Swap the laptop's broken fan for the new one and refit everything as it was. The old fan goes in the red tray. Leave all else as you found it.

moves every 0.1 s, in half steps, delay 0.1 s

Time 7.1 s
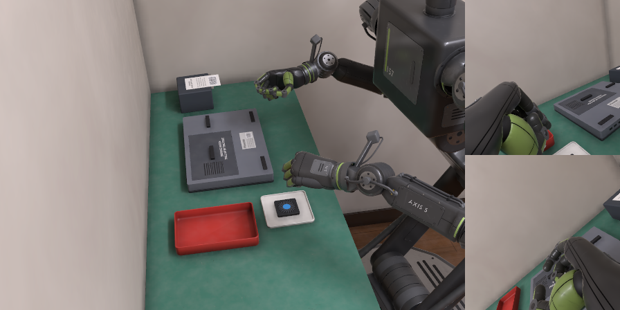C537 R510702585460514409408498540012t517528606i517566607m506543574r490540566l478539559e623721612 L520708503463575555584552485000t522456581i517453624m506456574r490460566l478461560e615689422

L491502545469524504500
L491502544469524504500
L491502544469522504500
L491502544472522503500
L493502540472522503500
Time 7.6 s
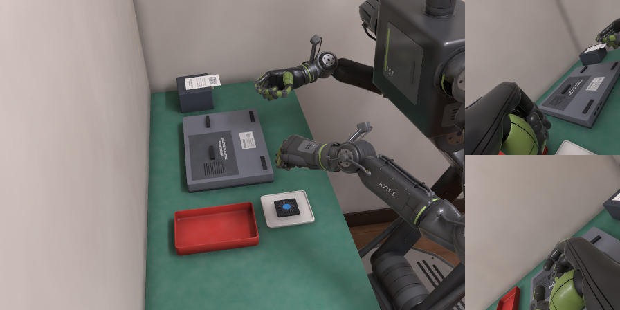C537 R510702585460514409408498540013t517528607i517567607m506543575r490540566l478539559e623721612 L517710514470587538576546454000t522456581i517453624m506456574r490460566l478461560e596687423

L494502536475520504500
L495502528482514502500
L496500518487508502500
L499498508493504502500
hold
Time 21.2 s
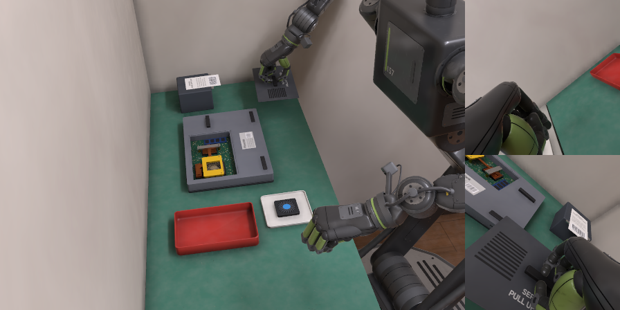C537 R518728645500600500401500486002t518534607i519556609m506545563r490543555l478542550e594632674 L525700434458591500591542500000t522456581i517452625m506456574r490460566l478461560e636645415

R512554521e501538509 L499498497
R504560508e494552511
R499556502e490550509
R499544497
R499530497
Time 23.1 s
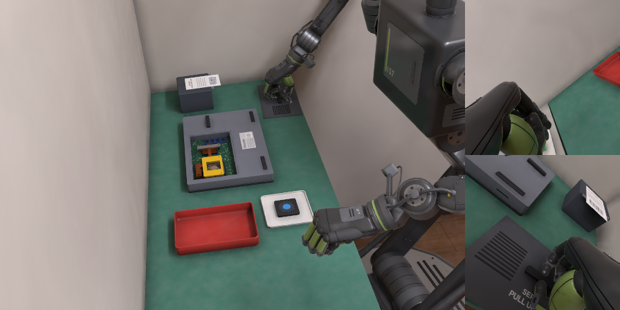C537 R520746649500600500401499486002t518534607i519556608m506545563r490543555l478542550e593646676 L525700433457590500590543500000t522456581i517452625m506456574r490460566l478461560e637645415

Re481488500
Re475484500 L497498501
Re475482500
Re477486499
Rt500511494i503488492e482492498
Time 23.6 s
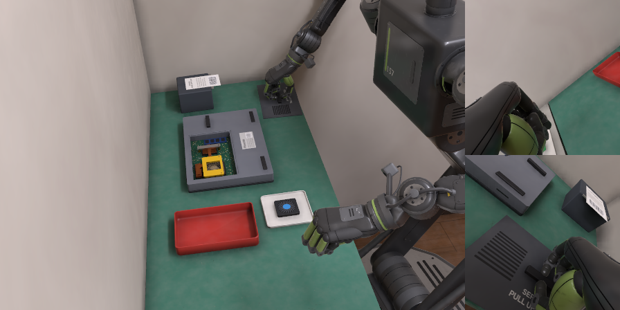C537 R520746649500600500401500487002t518534607i519556608m506545563r490543555l478542550e589642676 L525700433457591500591543500000t522456581i517452625m506456574r490460566l478461560e637645415

Rt500501500i500498500
Rt500498500i500502500
Rt500495500i500504500
Rt500491500i499511500m500499502r500499502l500499501
Rt499490501i498512500m500499506r500498504l500499503
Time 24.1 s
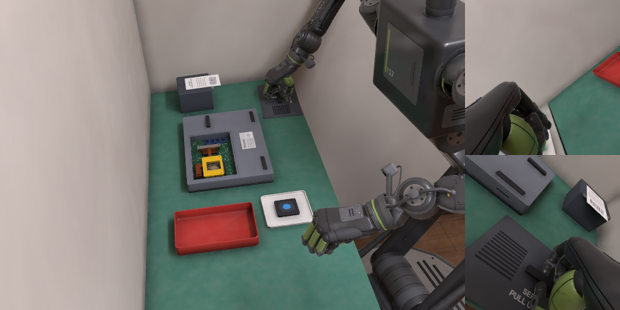C537 R520747649500600500401500487004t518532606i519557607m506545563r490543555l478542550e587641676 L525700434457591500591543500000t522456581i517452625m506456574r490460566l478461560e637645415

Rt499491501i498512501r500496505l501498506
Rt499494501i499508501m500500506r500498506
Rt499500501i500499500m500500506r500499507l501499506
Rt500509498i501490497m500499503r500501503l501500502
R500494500t501517495i503483493m500500498r500501498l500501499
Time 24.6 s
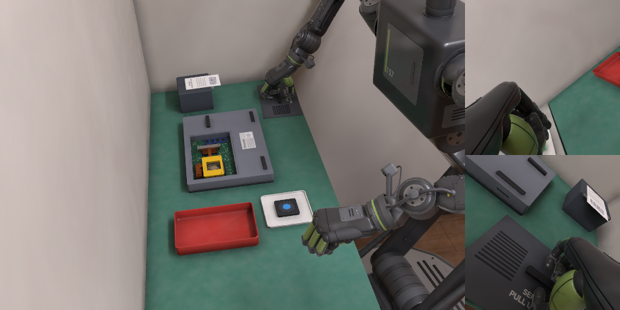C537 R520747649500600500401500487017t517524606i517569607m506544572r490540564l479539558e586641676 L525700433458591500591542500000t522456581i517452625m506456574r490460566l478461560e637645415

R500476500t502521492i503481491m500500497r500500497l501500497
R497450497t500495503i499507504m500500502r500500502l500500502
R494426492i498510505r500500502l500500502
R488416481499496502500t500491502i498512505r500500502l500500502 L501500498
R479426469498490506500t500496501i499504501m500500502r500500502l500500501
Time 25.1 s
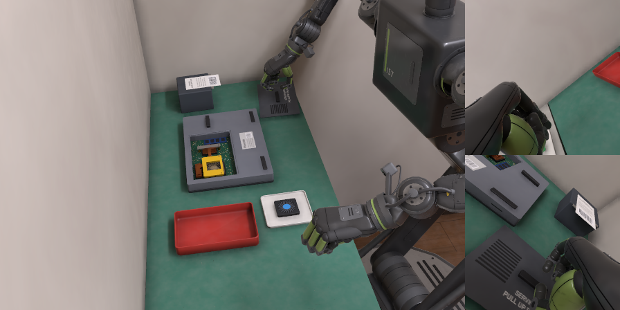C537 R519735648500600500401500486011t517529606i517566608m507543573r490540564l479540558e588632674 L525700434458591500591542500000t522456581i517452625m506456574r490460566l478461560e637645415

R474444464496482507500i500499500
R474464464494474511500t500501500r500500501
R473476463492468512500
R471484462491466514500
R468488457491466514500
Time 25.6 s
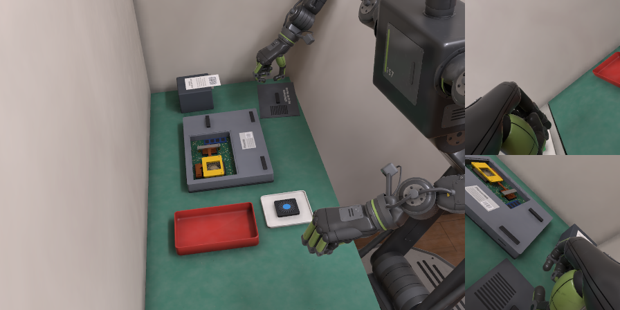C537 R512723638492599494407490465013t517527607i517567608m507543575r490540566l478539559e587624672 L525700434458591500591542500000t522456581i517452625m506456574r490460566l478461560e637645415

R464492452491466514500
R463496449491466514500
R462496451493468514500
R460496450493468514500
R463498449491466514500
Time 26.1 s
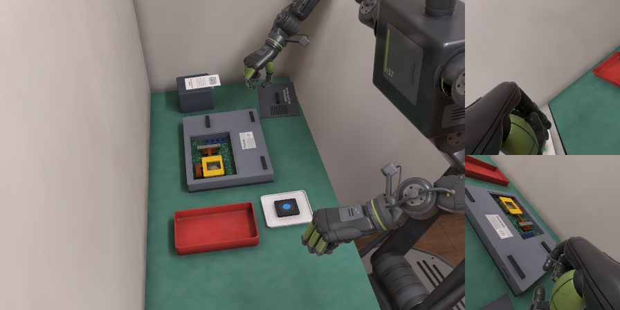C537 R503722626483597483422476442013t517527607i517567608m507543575r490540566l478539559e580632674 L525700434458591500591542500000t522456581i517452625m506456574r490460566l478461560e637645415

R463498449492466512500
R461498448497466509500e452546498
R459498446502468505500e453550496
R461498446508468501500e455558495
R463498449511468498500
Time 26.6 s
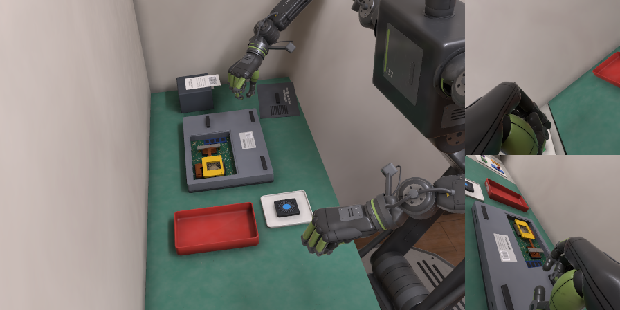C537 R492721611481594473447467422013t517527607i517567608m507543575r490540566l478539559e567644674 L525700434458591500591542500000t522456581i517452625m506456574r490460566l478461560e637645415

R461500448513470498500
R458502450516470497500
R457500447516468497500
R459502446516468497500
R462502445516468497500
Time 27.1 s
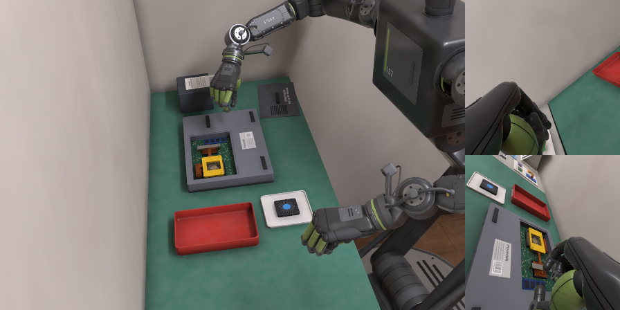C537 R481722596492598481475480405013t517527607i517567608m507543575r490540566l478539559e553669668 L525700434458591500591542500000t522456581i517452625m506456574r490460566l478461560e637645415

R461502446516466495500
R463506447516466497500
R468510453516468497500
R475514462513470498500
R481522470509476499500
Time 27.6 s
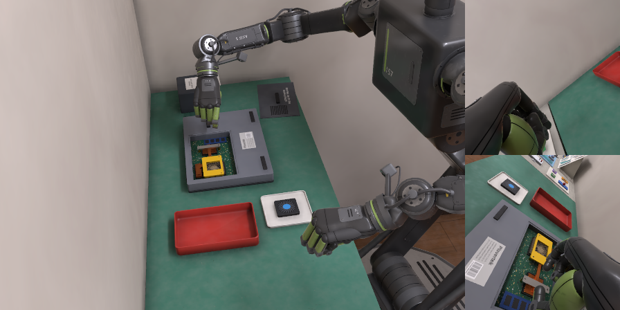C537 R471724584499600493502493400013t517527607i517567608m507543575r490540566l478539559e533680648 L524700433458591500591542500000t522456581i517452625m506456574r490460566l478461560e637645415

R486540478504488499500
R491552484
R496550492502500501500
R498534499
R501516503
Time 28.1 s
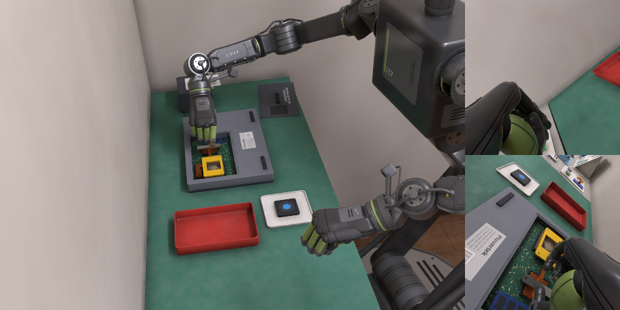C537 R468736578501600498513498401013t517527607i517567608m507543575r490540566l478539559e526684637 L525700433458591500591542500000t522456581i517452625m506456574r490460566l478461560e637645415

R502504501
hold
hold
R500506500
R499516497498500499500
R499520497
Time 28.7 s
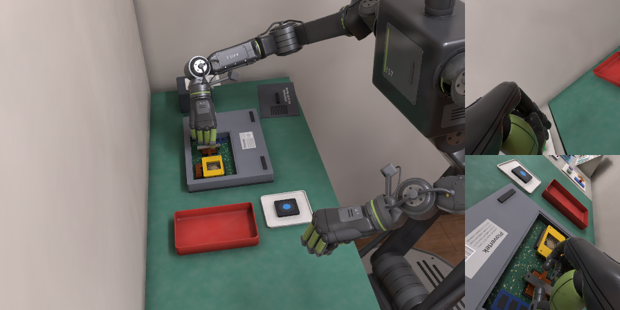C537 R467738578500600498513498401013t517527607i517567608m507543575r490540566l478539559e526685637 L525700433458591500591542500000t522456581i517452625m506456574r490460566l478461560e637645415

R501518498
R502516501
R502514501
R502508501
hold
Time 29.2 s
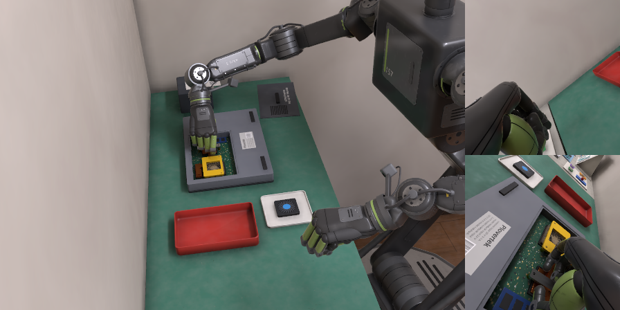C537 R467743577501600497513497401013t517527606i517567608m507543575r490540566l478539559e526687635 L525700433458591500591542500000t522456581i517452625m506456574r490460566l478461560e637645415

hold
Rt500504500i501495500
hold
Ri500495500
Rt500503500i500495500
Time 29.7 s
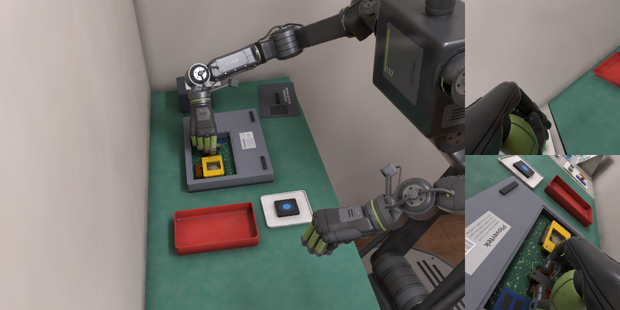C537 R467743577500600497513497401009t518529606i518562608m507543575r490540566l478539559e526687635 L525700433458591500591542500000t522456581i517452625m506456574r490460566l478461560e637645415

Rt499498500i500495500
hold
Rt500497501i501496501
Ri501496501
Ri501496501
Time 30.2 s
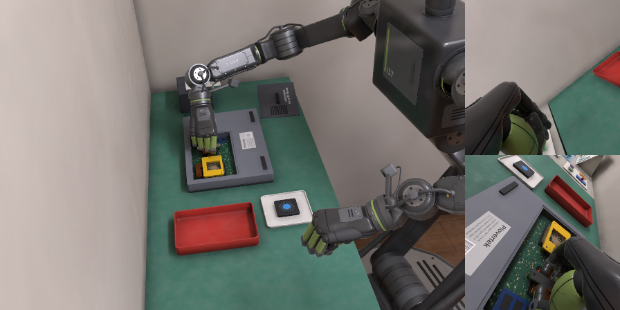C537 R467743577500600497513497401007t518528606i519557607m507543575r490540566l478539559e526687635 L525700433458591500591542500000t522456581i517452625m506456574r490460566l478461560e637645415

Ri500496500
Rt500504499i500498498m500500499r500500499
Rt500508497i501495496m500500497r500500497l500500497
Rt500511496i501492495l501500497
Rt500508497m500500497r500500497
Rt500506497m500500497r500500497l501501498
R502500501m500500497l501500498
